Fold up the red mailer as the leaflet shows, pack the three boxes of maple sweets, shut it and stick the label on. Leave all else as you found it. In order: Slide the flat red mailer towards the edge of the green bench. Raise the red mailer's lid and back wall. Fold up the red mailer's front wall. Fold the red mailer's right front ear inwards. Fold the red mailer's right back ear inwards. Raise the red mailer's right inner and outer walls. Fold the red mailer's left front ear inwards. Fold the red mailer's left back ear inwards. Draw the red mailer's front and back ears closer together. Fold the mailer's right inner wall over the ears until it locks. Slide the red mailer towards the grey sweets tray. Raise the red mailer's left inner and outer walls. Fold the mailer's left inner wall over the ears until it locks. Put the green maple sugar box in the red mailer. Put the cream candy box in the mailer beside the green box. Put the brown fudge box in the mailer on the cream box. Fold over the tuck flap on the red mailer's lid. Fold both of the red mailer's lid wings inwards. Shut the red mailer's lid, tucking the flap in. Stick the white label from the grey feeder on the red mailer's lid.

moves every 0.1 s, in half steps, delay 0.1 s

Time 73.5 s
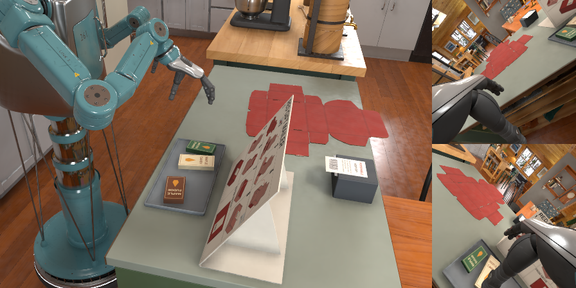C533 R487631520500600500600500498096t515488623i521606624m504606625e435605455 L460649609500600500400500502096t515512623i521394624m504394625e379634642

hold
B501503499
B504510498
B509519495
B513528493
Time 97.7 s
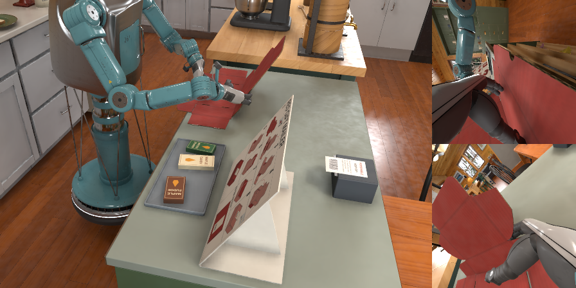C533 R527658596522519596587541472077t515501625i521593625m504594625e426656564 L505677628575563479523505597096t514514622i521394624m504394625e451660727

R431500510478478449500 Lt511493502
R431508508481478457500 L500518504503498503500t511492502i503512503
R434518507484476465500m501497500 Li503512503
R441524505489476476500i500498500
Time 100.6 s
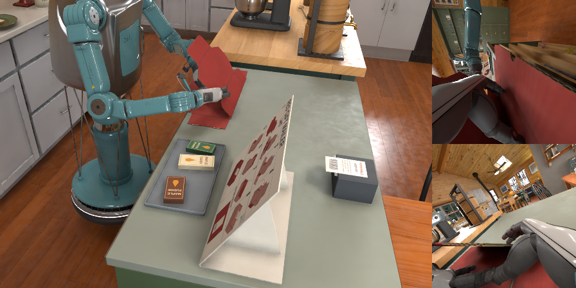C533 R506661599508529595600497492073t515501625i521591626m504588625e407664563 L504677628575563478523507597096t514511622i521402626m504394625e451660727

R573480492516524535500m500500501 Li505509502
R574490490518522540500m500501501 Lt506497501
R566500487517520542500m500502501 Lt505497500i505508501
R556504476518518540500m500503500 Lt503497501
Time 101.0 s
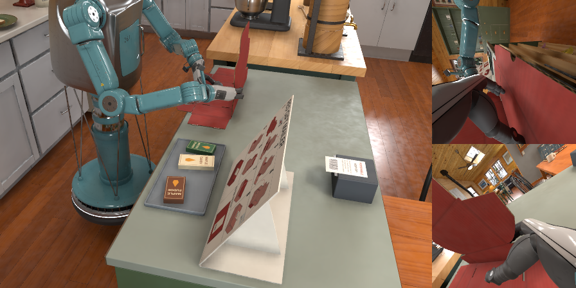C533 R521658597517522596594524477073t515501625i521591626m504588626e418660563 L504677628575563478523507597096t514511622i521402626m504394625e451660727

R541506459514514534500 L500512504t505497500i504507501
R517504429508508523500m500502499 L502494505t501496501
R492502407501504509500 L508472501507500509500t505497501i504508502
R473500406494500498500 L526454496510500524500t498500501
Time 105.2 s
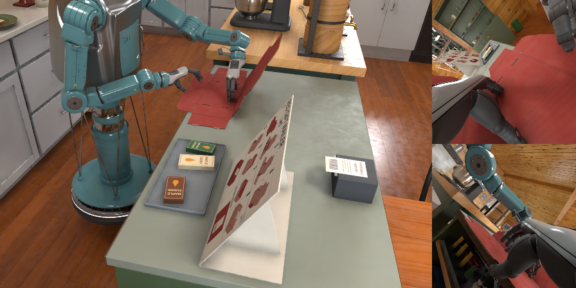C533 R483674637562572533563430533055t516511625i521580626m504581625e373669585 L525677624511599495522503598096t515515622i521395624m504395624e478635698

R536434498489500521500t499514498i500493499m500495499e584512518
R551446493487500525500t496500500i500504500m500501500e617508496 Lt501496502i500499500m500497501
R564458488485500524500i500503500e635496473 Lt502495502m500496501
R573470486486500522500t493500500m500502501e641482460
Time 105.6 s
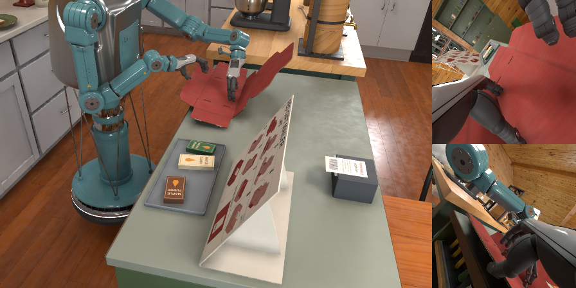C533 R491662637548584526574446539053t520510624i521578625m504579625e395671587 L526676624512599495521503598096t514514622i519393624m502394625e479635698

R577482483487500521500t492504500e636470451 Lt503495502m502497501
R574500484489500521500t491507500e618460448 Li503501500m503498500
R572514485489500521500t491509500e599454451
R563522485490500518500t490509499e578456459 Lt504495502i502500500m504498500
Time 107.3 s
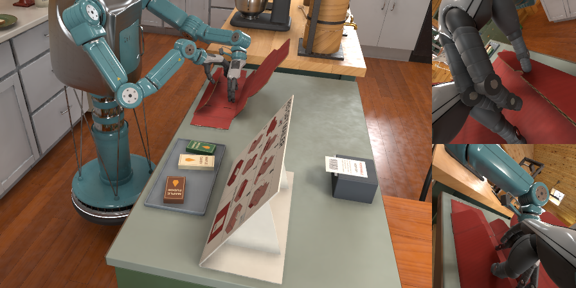C533 R510664633528595515584468545048t513516624i521580625m505579625e428659573 L526677624510599495522503598096t515513623i521393624m505391625e479634697

Rt502500500m497506501
Rt502499500 Lm500506502
hold
hold
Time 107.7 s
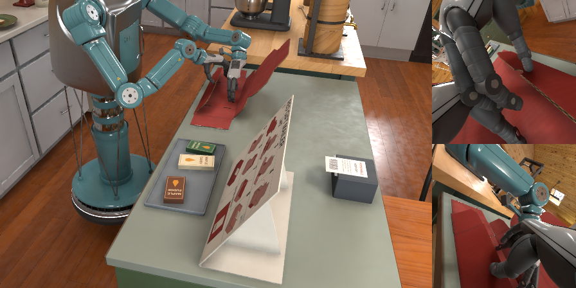C533 R510664634528595515584468545049t515515624i521580625m504579625e428659573 L526677624509599495522503597096t515513623i521394624m505391625e479634697

R483494495505502493500t500496500i500504500m497509500 Lt502493502i500509501m500508500
R454482496509502484500t499489500i500509500m496516500 Lt501489501i500510501m500512500
R430484496510502481500t499484500i500512500m497518499 Lt501487502m500514500
R420494494510502481500t498485500m501507500 Lt501488502i500509501m500514501
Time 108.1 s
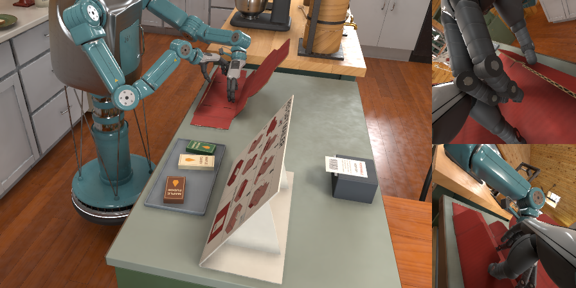C533 R506662633533593517582463544060t517511624i521584625m502588626e423661572 L525677623510599495522503597096t514514622i521398624m504393624e479634697

R420494490509500484500t499492500i500504500m503499500 Lt502488502i500509501m500507501
R426486484508502491500t499500500m503495500 Lt502489502m500507501
R442478473513508501500t500504500 Lt502489502
R460478461521518513500t500504500 L499526506
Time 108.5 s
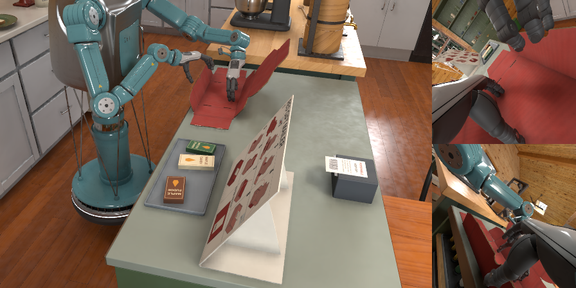C533 R489659632544587523577450540080t515497624i521592625m503594625e405666567 L525677624511599496522502598094t513510623i521401624m504400625e479635698

R478490449530528521500 L499510506m500506501
R492504442538534527500 L501492509t502490501
R495512441542538529500 L500484522t502494501m501501500
R493514440544540530500 L497484533t501483501i500512501m501505500
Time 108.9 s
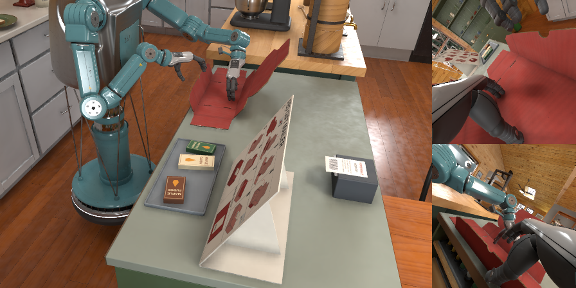C533 R483656622538586534588455514076t515501624i521592625m504593625e395668567 L525676624510599497522501598082t514502624i521406625m504405625e479635698

R493514440542540529500 L496502531t500498500i500501500m500502500
R493514440543540527500 L499518517
R494518439543540527500 L500528504
R497524436540538528500 L502530501
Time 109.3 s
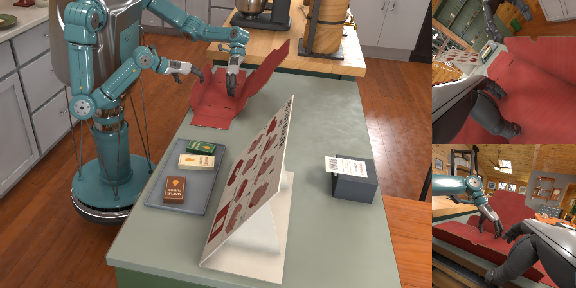C533 R481659610533579551594476476076t515501624i521592625m504593625e385669572 L525676630510599496522501598071t515496625i521410625m504408625e478636703

R509542428532528522500 L501530503
R522560422521518513500
R529564427508510506500 Lt501501501i500499501
R527554442
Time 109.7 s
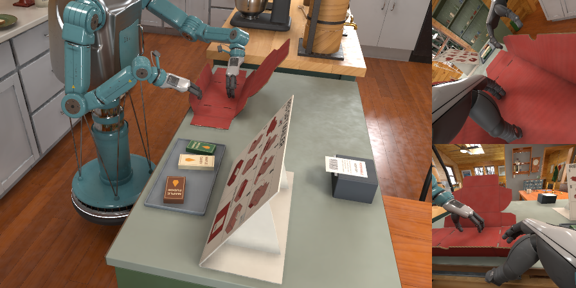C533 R482668594534570563588500453076t515501624i521592625m504593625e379668571 L525676629511599497521501598075t515498624i521409625m504408625e478636703

R517532466
Li501498500
R503504499
hold
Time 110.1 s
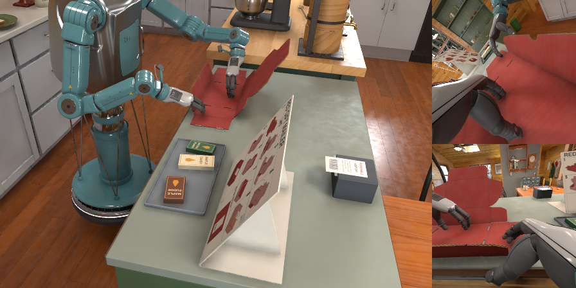C533 R485674588534570562588500452076t515501624i521592625m504593625e379667569 L525676629511599497522501598075t515498625i521409626m504408625e478636703

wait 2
R504502502
R506502502 Li500497500
Lt500501499
hold
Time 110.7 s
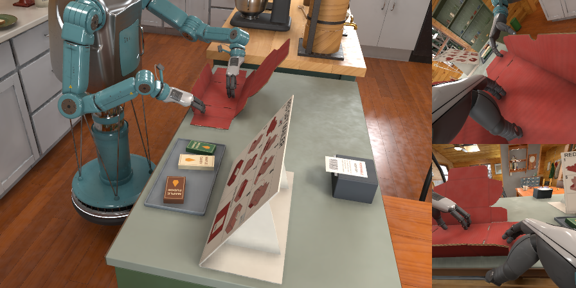C533 R485674588534571562588500452076t515501624i521592625m504593625e379668569 L525676629511599497521501598075t515498625i521409626m504408625e478636703

Lt500502499i500497499
hold
hold
R524500489499498502500
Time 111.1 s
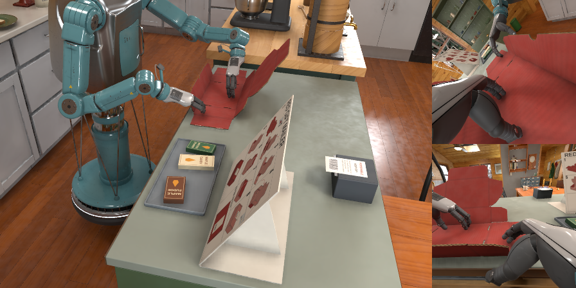C533 R485674588534571562588500452076t515501624i521592625m504593625e379668569 L525676629511599496521501598075t515498624i521408625m504408625e478636703

R546498478499496502500
R560494476500498500500 Lt501502501
R562490481500504500500
R565488495500504500500
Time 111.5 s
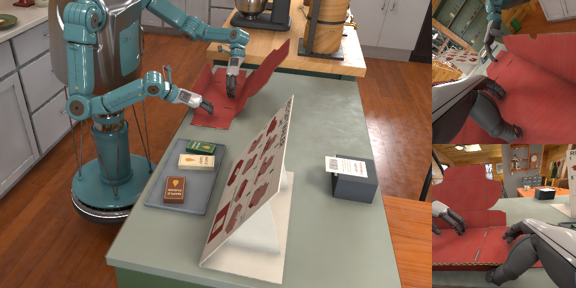C533 R494673584533571562588500453076t515501624i521592625m504593625e387667566 L525676629511599497521501598076t515498624i521408625m504408625e478636703

R565490510500500500500t500501500
R560494528500490500500
R554494541500482500500t501503501 Li500498500
R541494552500474500500t501504501
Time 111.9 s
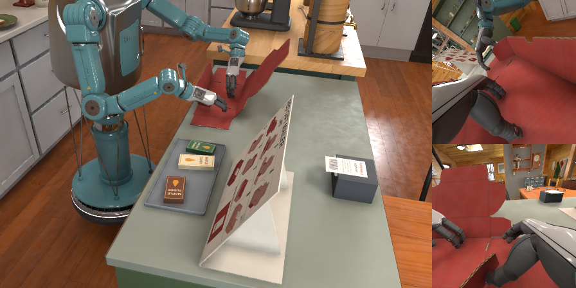C533 R506671587530571564590500457078t514499624i521592625m504593625e401666566 L525676629511599497521501598075t515498625i521408625m504408625e478636702

R527494559500472500500
R512498559500476500500t502503500 Li500498501
R502502557500480500500
R493504551500484500500t502501500
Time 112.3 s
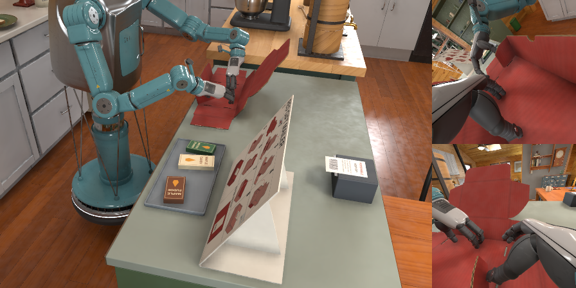C533 R510669601517571568597500476074t514504625i521592625m504593625e411664567 L525676629511599497522501598075t515498625i521408626m504408625e478636703

R489506545502490501500t502500500
R494506530502494501500t502499500
Li500497499
Rt501498500 Lt500503500
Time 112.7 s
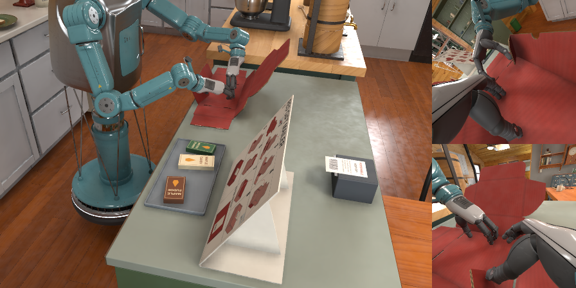C533 R508670608513571570598500481073t516504625i521592625m504593625e411665568 L525676629511599496522501598075t515498625i521408626m504408625e478636703

hold
Rt500497500
R504502495
R511502474500506500500
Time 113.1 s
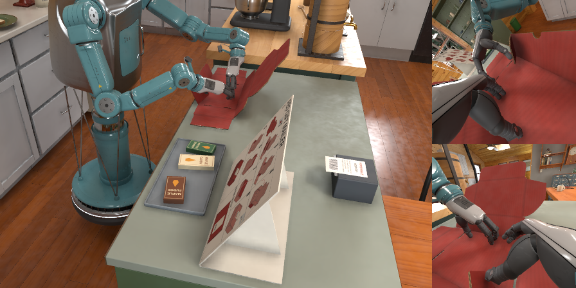C533 R508670607513570570598500481075t516502625i521592625m504593625e412665568 L525676629511599497521501598075t515498625i521408625m504408625e478636702

R517500451500512500500t499498500 Lt501503499
R513502434500518500500
R505504428500520500500
R503508421499504502500t499500500
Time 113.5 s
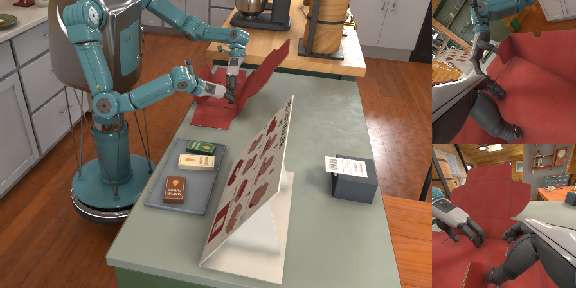C533 R510670597520570568596500472077t516500625i521592625m504593625e411664566 L525676629511599497522501598076t515498624i521408625m504408625e478636703

R506506414499482502500t500501500
R505500406500466500500
R505494406500460500500
R527500422500466500500t500501500
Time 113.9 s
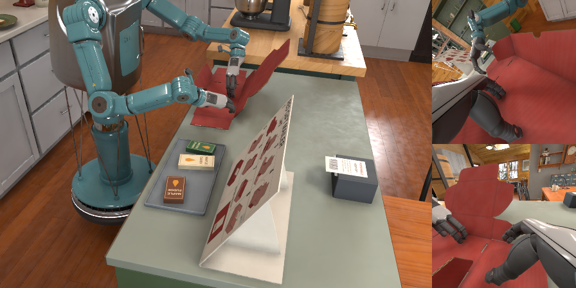C533 R510670578510571570599500486076t515501625i521592625m504593625e411658555 L525676629511599496522501598076t515498624i521408625m504408625e478636703

R551512446500474500500
R567522474500482500500 Lt501503501
R566526498500488500500
R546518530498492499500
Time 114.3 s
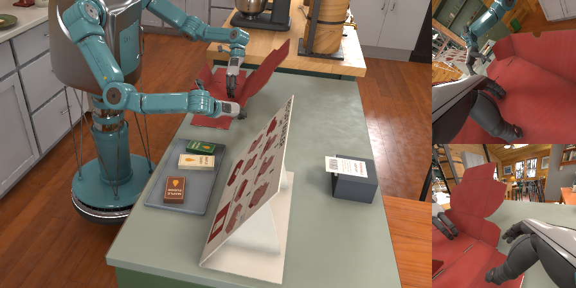C533 R521673569497570571600500505076t515502625i521592625m504593625e431646552 L525676629511599497522501598076t515499625i521407625m504408625e478636702

R519508554497494501500
R489494552499494502500
R465486537500492500500
R451480529500494500500
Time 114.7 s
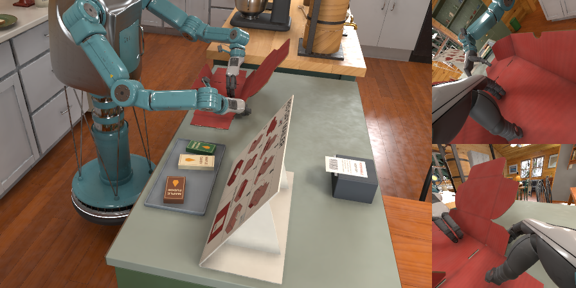C533 R521672578493571570600500510076t515502625i521592625m504593625e432647555 L525676629511599497521500598076t515499625i521407625m504408625e478636702

R448480530 Li500499500
R453482543500506500500 Lt500502499
R464486554500514500500
R479490565502524501500e460536527
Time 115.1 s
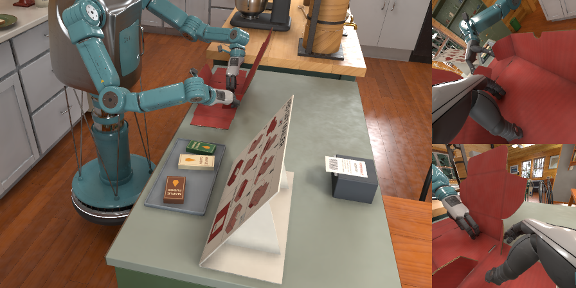C533 R510668586495571570600500508076t515502625i520593625m504593625e422653553 L525676629511599497522501598076t515499625i521407625m504408625e478636702

R495492568502528501500i501498500e475534539 Li501500500
R512496564502526501500
R523502558500522500500
R530510552500516500500
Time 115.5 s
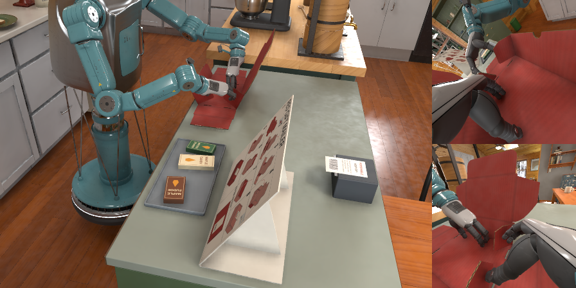C533 R511666599508571570599500489075t515502625i521591625m504593625e416660560 L525676629511599497521501598077t515499624i521407625m504408625e478636702

R531512544500512500500
R521510526
R509506510 Li500501500
hold
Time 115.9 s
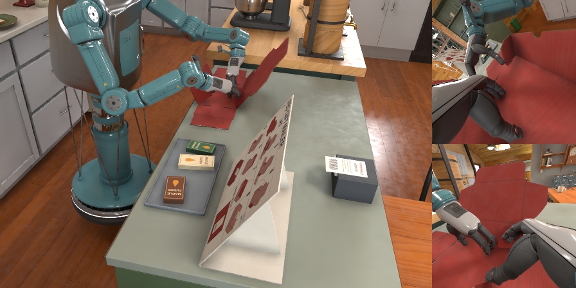C533 R515668606513571569598500481075t515502625i521591625m504593625e418662567 L525676629511599497521501598076t515499624i521407625m504408625e478636702

Ri500501500 Lt500501501
hold
R501500498
R490488487t500499499 Li501501501
R478474475
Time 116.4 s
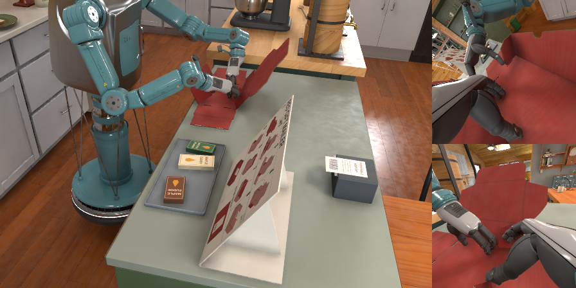C533 R515667606513571569598500482074t515502625i521591625m504593625e418662567 L525676629511599497521500598076t515499625i521407625m504408625e478636702

R478454475
R484440482i500501500 Li500502501
R491438485495490496500
R495452481491478492500t500500501
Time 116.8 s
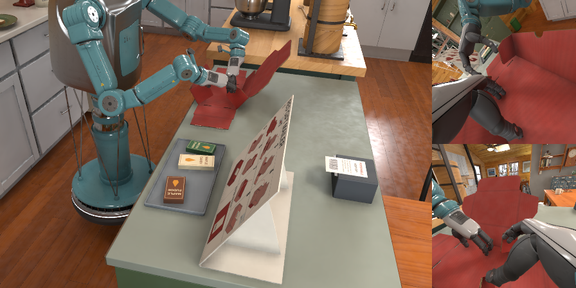C533 R510658602513571569598500481076t515501624i521592625m504593625e417660563 L525676629511599497521501598076t515499625i521408626m504408625e478636702

R497476477485464485500 Lt500501499i500502500
R498498473480454481500
R497508472478450480500
R497510472476448479500 Li501502500
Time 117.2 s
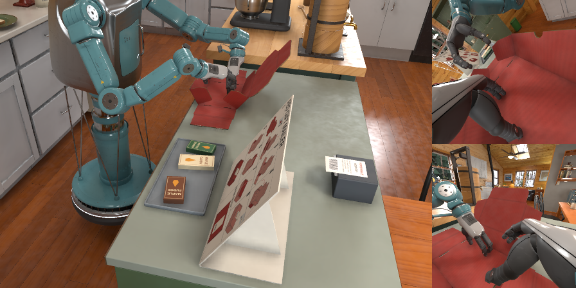C533 R508652597505577563599489506076t515501625i521592625m504593625e420655555 L525676629511599496521501598076t515499624i521408626m504408625e478636703

R497510472476448479500 Lt501500500
R497510472476448479500
R494512473477448477500 Li501502500
R495512472477450477500 Lt500499501
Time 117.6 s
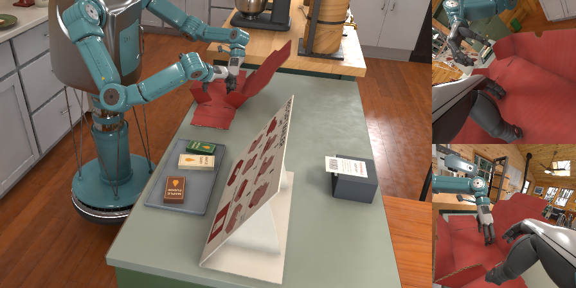C533 R506654591496587549587479544076t515501625i521592625m504593625e424648549 L525676629511599496521501598077t515499624i521407625m504408625e478636703

R494512473476450479500 Li500503500
R494512473476448479500 Li500503500
R494510473476448479500
R494510473476448479500
